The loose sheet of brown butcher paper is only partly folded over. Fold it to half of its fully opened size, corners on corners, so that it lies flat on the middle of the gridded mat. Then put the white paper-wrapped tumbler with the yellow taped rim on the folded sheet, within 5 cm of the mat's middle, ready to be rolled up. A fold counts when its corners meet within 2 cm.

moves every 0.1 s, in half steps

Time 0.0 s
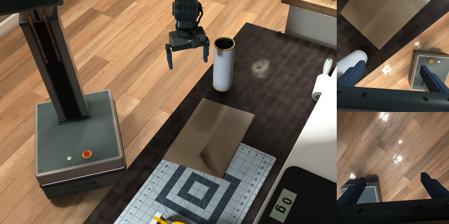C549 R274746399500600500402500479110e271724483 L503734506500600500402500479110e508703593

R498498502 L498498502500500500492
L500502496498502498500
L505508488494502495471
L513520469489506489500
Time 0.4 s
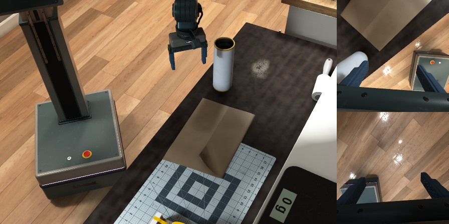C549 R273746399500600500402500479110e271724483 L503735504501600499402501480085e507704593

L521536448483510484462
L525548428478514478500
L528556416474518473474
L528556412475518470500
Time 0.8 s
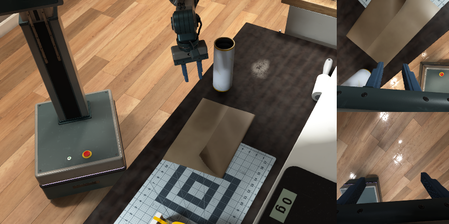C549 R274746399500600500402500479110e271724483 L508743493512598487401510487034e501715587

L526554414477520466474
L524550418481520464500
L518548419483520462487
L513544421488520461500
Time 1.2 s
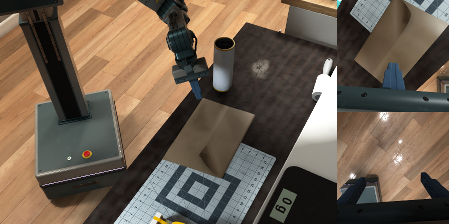C549 R273746399500600500402500479110e271724483 L511752480527593474404527496000e491729580

L507540424490522459500
L501534426494522457500
L495530429496522457500
L488524433500522458500
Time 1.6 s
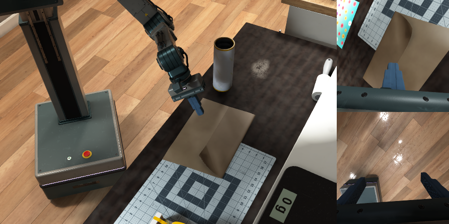C549 R273746399500600500402500479110e271724483 L512758468543584467412547506000e477741571

L482520434502522458500
L476514435506522456500
L472510439508522457500
L467506443512522457500
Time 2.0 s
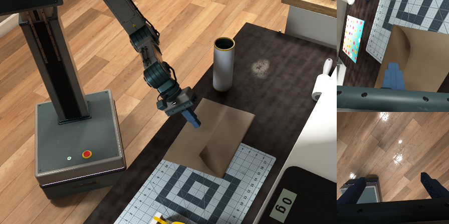C549 R273746399500600500402500479110e271724483 L508761457557574464426566517000e462749563

L463502444512520459500
L462500450512518463500
L468498459511516469500
L476498474508512479500
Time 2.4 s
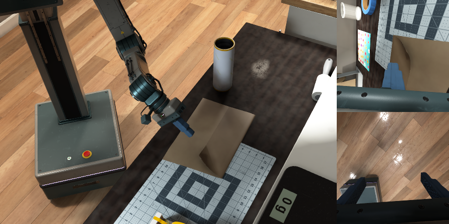C549 R273746399500600500402500479110e271724483 L503761450567564462443577528000e449753556

L487498487
L494498495501502494500
hold
hold
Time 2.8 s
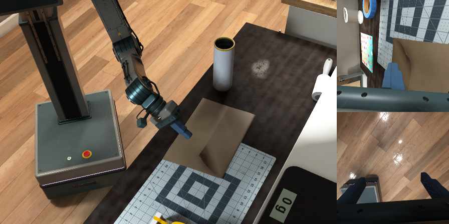C549 R273746399500600500402500479110e271724483 L501761448569562461446579530000e445754554

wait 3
L502496502
L502494504
hold
hold
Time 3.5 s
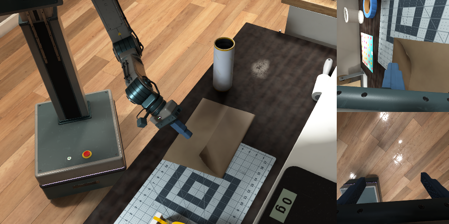C549 R273746399500600500402500479110e271724483 L501761448569562461446579530000e446754554

hold
R502498502 L500500502
R502508502e502510498 L500510502e500510498
R500526502e502526498 L500526502e500528498
R500544502e502544498 L500544502e500544498
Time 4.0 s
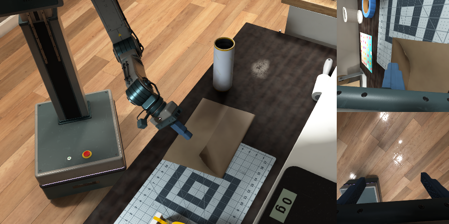C549 R273749399500600500402500479110e271725483 L501763449569562461446579530000e445755554

R500556502e502554498 L500556502e498554498
R500558502e502556498 L500560502e500556498
R500550502e502554496 L500552502e500556496
R500532502e502538496 L500534502e502540496
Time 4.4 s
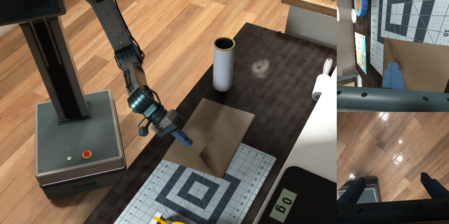C549 R273758399500600500402500479110e271734483 L501773448569562461446579530000e445764555

hold
L502502502
hold
hold
hold
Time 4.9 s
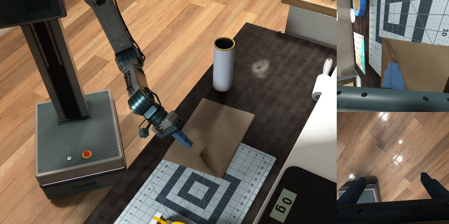C549 R273759399500600500402500479110e271737483 L502774449569562461446579530000e446767554

L502508498
L506520497
L511534493
L513544491
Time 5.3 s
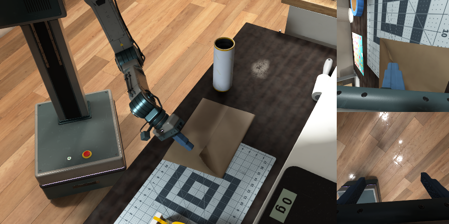C549 R273759399500600500402500479110e271737483 L503777448569562461446579530000e446767554

L511542491
L509536495
L506528499
L504522500
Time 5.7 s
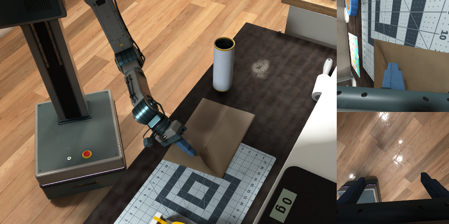C549 R273759399500600500402500479110e271737483 L504783446569561461446579530000e445767554

hold
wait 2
L500500502
hold
hold
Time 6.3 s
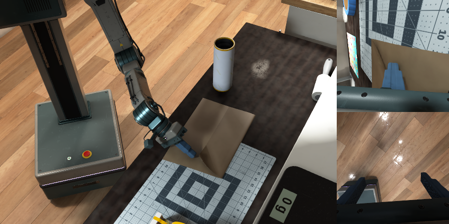C549 R273759399500600500402500479110e271737483 L504785446569562461446579530000e445767554

L500502502
L500506502
L500506502
hold
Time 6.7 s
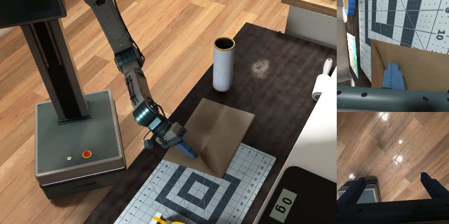C549 R273759399500600500402500479110e271737483 L504786446569561461447579530000e445767555

hold
R502498502
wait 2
L506498499
L514492497
L531490495
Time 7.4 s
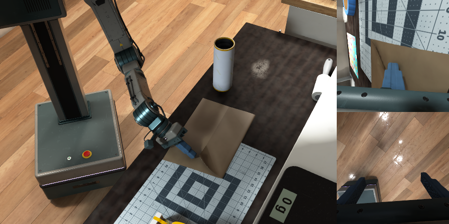C549 R273759399500600500402500479110e271737483 L504786446569561461447579530000e445767554

L543490496
L545494514
L543496534
L541498552
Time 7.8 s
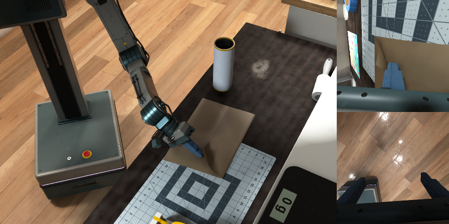C549 R273759399500600500402500479110e271737483 L511785447569562462446579530000e451765555

L539496558
L539496560
L539496560
L541498560
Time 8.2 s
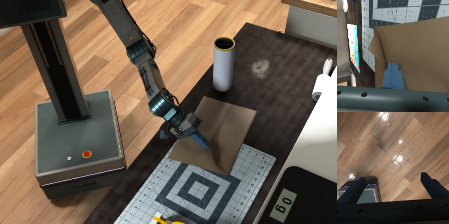C549 R273759399500600500402500479110e271737483 L518785456569562461446579530000e458765564

L541498560
L545498558
L547498555
L549496551
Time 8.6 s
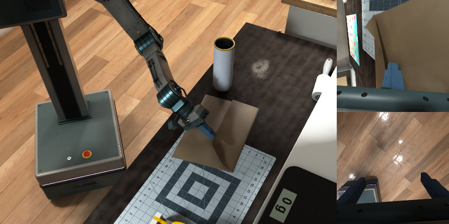C549 R273759399500600500402500479110e271737483 L525785465569561461446579530000e466762574

L551498551
L552496549
L550498547
L541496538
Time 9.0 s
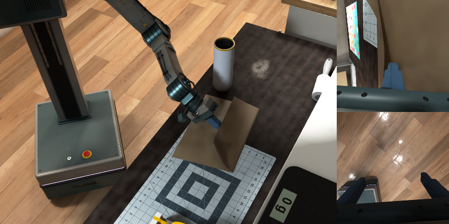C549 R274759399500600500402500479110e271737483 L533785473569561461446579530000e474758582

L530498525
L518496498
L511498471500498500500
L507498442500496500500
